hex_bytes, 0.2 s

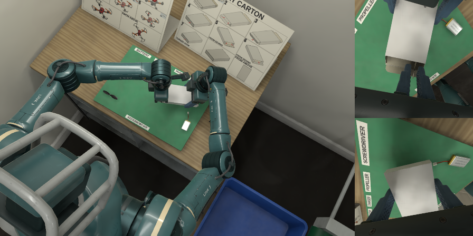R 46 1168 457, -42 91 0, 1 1 -100, 73. L -53 1118 438, -3 100 -1, 1 -1 -100, 13. Base. Camera 1242, 1 95 30, 100 -1 0

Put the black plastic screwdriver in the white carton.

8008008008008008005BA800800800800800800CFF800800800
